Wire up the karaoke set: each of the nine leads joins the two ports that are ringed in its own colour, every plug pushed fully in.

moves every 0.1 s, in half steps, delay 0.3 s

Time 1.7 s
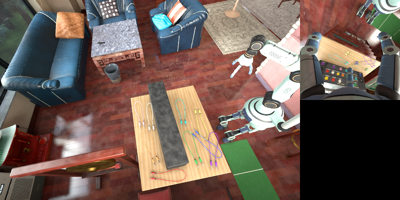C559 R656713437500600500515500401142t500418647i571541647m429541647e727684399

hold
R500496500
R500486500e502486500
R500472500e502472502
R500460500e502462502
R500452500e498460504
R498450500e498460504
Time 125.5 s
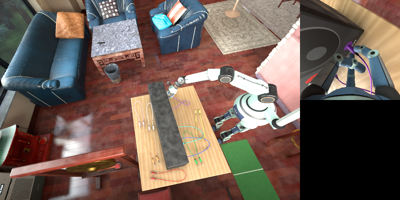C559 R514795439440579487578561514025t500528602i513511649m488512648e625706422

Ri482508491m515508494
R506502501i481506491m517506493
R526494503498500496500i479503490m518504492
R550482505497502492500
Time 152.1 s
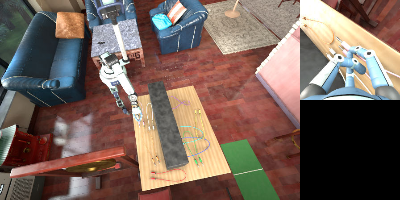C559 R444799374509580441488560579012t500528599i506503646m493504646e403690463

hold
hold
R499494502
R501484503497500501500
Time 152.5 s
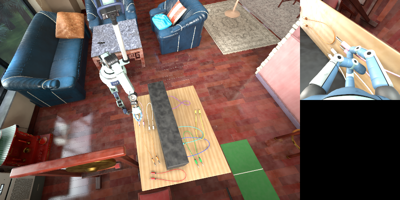C559 R445798374509580441488560579012t500528599i506503646m493504646e403690463

R502476501
R501468503497500503500
R501458503495500502500
R503452503493500502500
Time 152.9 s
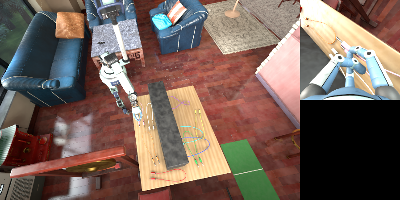C559 R445796374508579440488561578012t500528599i506503646m493504646e402688464

R503442503490500503500
R503434503490500505500
R503426503488500504500
R504418506489500502500
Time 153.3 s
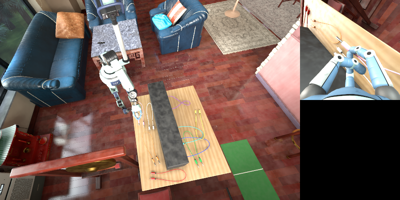C559 R445787375507577436487564576012t500528599i506503646m493504646e401682469

R504408506486500504500
R504402506484500503500
R506392506482502502500
R506386506480502502500
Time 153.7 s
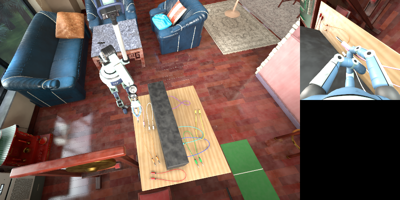C559 R446769376505571430485570570012t500528599i506503646m493504646e398674476

R504384506478504501500
R504382506478504501500
R506382506477504499500
R506384506477504499500
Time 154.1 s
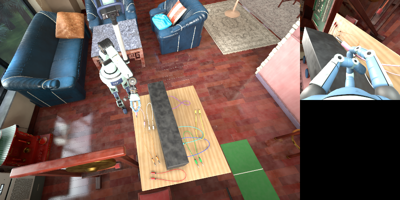C559 R447745377503560420484579559012t500528599i506504646m493504646e394665485

R506384506478504497500
R504384506479506495500
R504384508477506494500
R504384508477508494500
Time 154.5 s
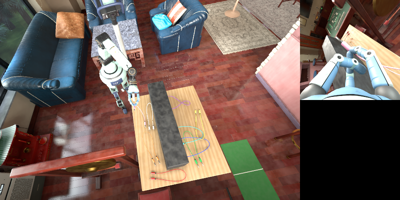C559 R448718378501546411487588546012t500528599i506504646m493504646e390660493

R501392509479508495500
R496400511479508495500
R489406513480508495500
R485416518483508494500
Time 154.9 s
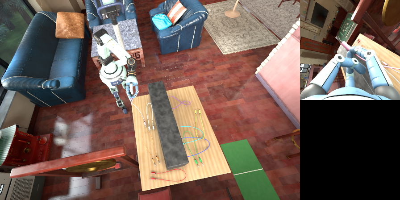C559 R448692380498531405493595531012t500528599i506504646m493504646e387657498

R478424520485508495500
R473434523488506498500
R468442527488506498500
R462448531490508499500
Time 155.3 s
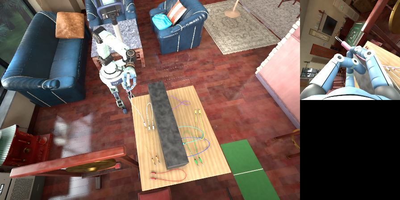C559 R445672384493518402499598518012t500528599i506504646m493504646e384654502

R455456533492508499500
R450464534494508500500
R445472538496506501500
R439482543497506503500
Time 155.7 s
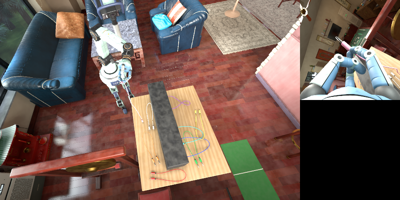C559 R437659390488510401500599510012t500528599i506504646m493504646e378651508

R432490544499506504500
R429496546501508504500
R426498549501508504500
R426500549499506504500
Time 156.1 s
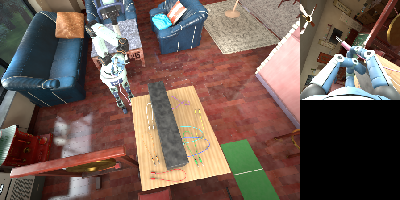C559 R425654399484507402499600507012t500528599i506504646m493504646e367648517

R426500549499506504500
R427498547499508502500
R427498547497508501500
R426500549496508501500
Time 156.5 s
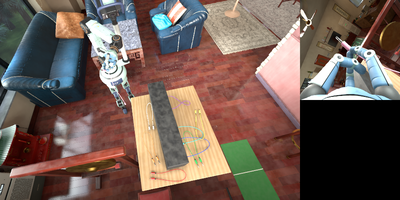C559 R408654410479505402497600506012t500528599i506504646m493504646e354647528

R426500549496508501500
R426500549496508501500
R431500546496508499500
R437500542496508499500
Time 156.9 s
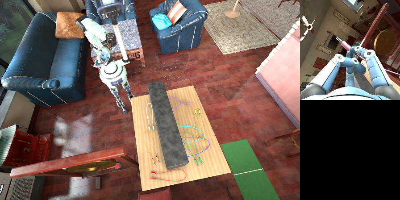C559 R392654421474502403496600503012t500528599i506504646m493504646e342648539

R443500538496508499500
R446500534496508499500
R451500532496508499500
R457498527496508499500
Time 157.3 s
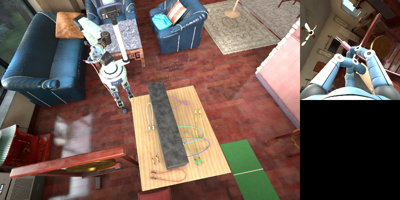C559 R377654431469499405496600500012t500528599i506504646m493504646e332653549

R464498524496506499500
R468500521496506499500
R473500518
R478500514498504499500
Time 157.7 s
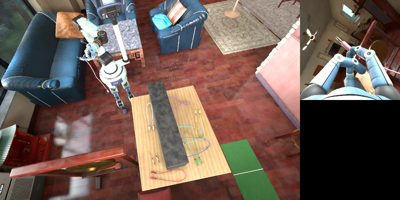C559 R367654437464496407497600497012t500528599i506504646m493504646e326656556

R483500511498504499500
R489500507
R495500502
hold
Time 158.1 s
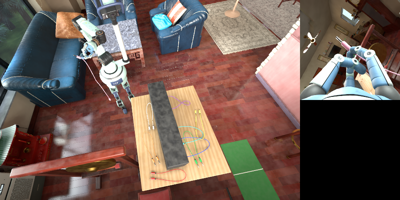C559 R361654441461494408498600495012t500528599i506504646m493504646e323659559

hold
hold
hold
hold
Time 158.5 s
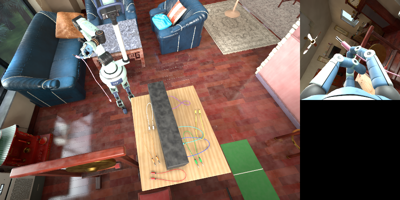C559 R360654442461494408498600495012t500528599i506504646m493504646e323659560

hold
hold
hold
hold
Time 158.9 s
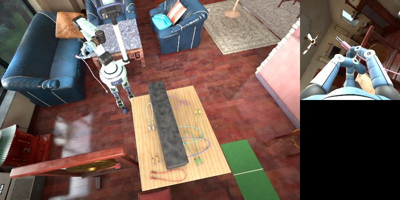C559 R360654442461494408498600495012t500528599i506504646m493504646e323659560

hold
hold
hold
hold
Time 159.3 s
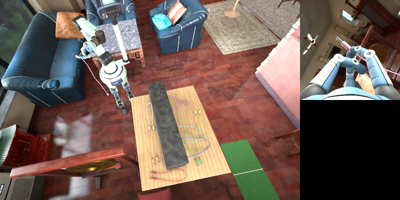C559 R360654442461494408498600495012t500528599i506504646m493504646e323659560

hold
hold
B500501500
B500502499
